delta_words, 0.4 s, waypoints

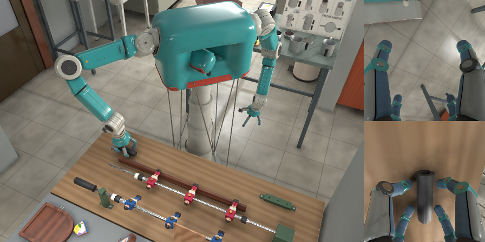R -283 1190 1020, 9 99 15, 96 -12 24, 56, tips 0 -34 123, 35 0 123, 0 35 123, -34 0 123. L 405 1444 1489, -10 94 32, -80 -27 54, 126, tips 0 73 123, 73 0 123, 0 -73 123, -73 0 123. Base. Camera 2032, -1 70 71, 100 1 0

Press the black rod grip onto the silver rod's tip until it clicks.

R right 1 down 3 away 1 tipaway 0 close 1t500502500i498500500m500498500r503500500 L right 0 B500500500
